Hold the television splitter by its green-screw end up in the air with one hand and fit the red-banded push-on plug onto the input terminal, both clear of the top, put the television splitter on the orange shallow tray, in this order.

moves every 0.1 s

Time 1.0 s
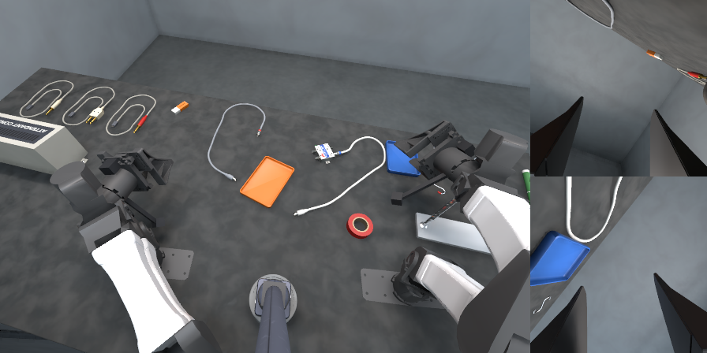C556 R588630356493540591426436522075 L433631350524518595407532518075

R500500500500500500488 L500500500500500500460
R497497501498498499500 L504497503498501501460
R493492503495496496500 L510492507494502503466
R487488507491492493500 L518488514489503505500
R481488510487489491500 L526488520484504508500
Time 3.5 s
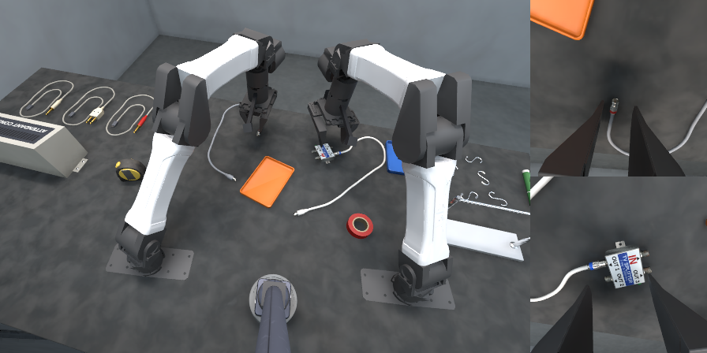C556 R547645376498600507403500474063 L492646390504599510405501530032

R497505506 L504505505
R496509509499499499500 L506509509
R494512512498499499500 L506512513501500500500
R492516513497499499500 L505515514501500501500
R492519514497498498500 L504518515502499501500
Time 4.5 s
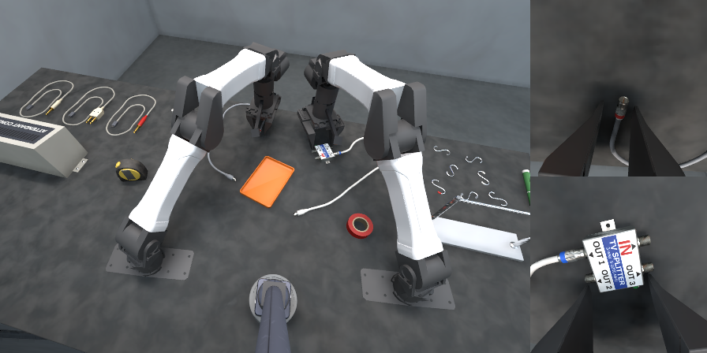C556 R543658384501600501404501471063 L495658399502599514404498528032

hold
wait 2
R499501500 L499504501
R499500499499500500500 L499503502500499499500
R499500498498500500500 L498502503
R498500497 L499501502501500499500
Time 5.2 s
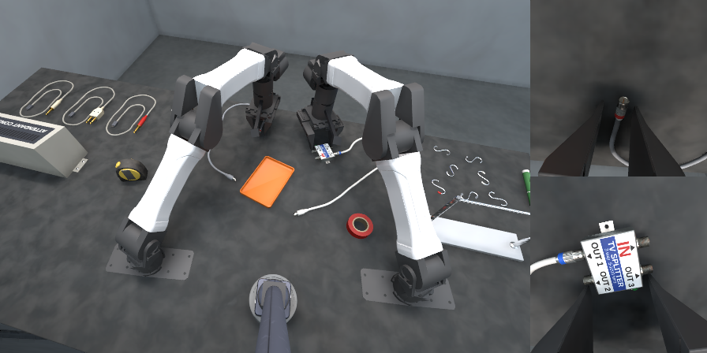C556 R543658384501600499404501471063 L495658399503599514404499528032

L499501502501500499500
R499501498
hold
hold
R499500499500500500460 L499501502500500500468
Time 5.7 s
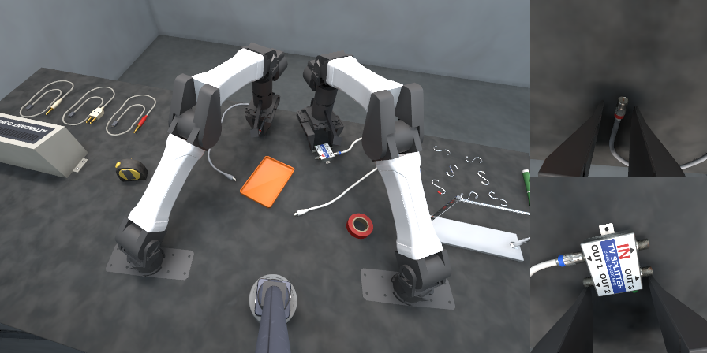C556 R543658383501600499404501471063 L495658399504599514404500528032

R499500499500500500460
R499500499500500500460
R499499499500500500490
R499499499500500500490
R498499499500500500490
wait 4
R499493499 L498492499
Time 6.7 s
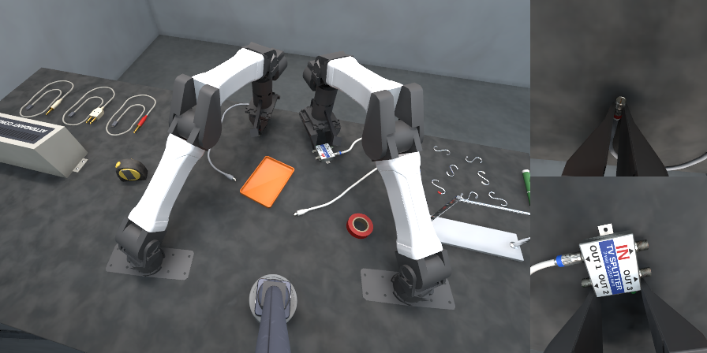C556 R543658383501600498404501471044 L495658400504599514404500528010

R499488497 L498482497501499500500
R498484496 L497473494504496497500
R498481496501502501500 L497467492507492493500
R497477496502504502500 L500466488509489490500
R495473495503505503500 L501469489511488488500
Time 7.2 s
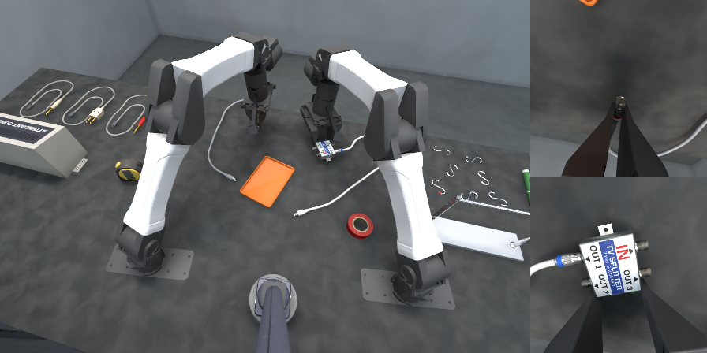C556 R542652382500600499403500474044 L495646396511597523402507518010

R494473495503507504500 L499475488511487487500
R493475494502508504500 L499479487511486487500
R491479493502508504500 L500482487511486487500
R492482495502509504500 L499483488511486487500
R491483496502510505500 L500483488511486487500
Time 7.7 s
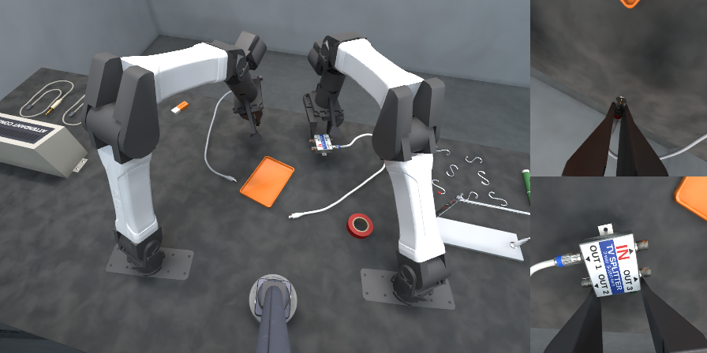C556 R539643380494600504401494487044 L494636390524586545404528498010

R490483496502510506500 L501483487511486487500
R490483495502509506500 L502484488511486487500
R489484496502509506500 L501486488511487487500
R489485497502509506500 L501488489511487487500
R488487497502509506500 L501489488511486487500
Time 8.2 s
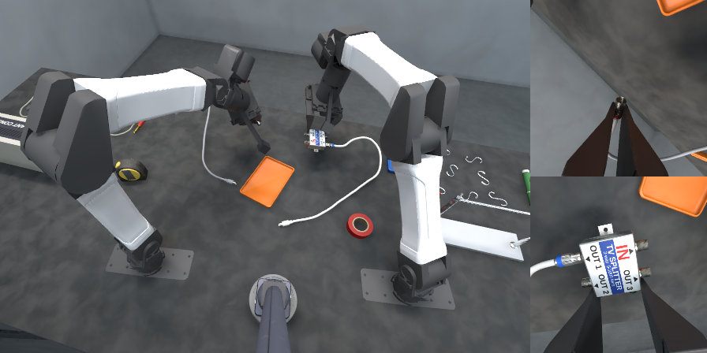C556 R534638380486599509401486503044 L495630385528570566415550484010

R487487497501509506500 L502489489511486487500
R487487497501509507500 L503489490511486487500
R486487497501509507500 L503490491511486487500
R486488497501509507500 L504491490511487487500
R485489498501508507500 L504492490511487487500
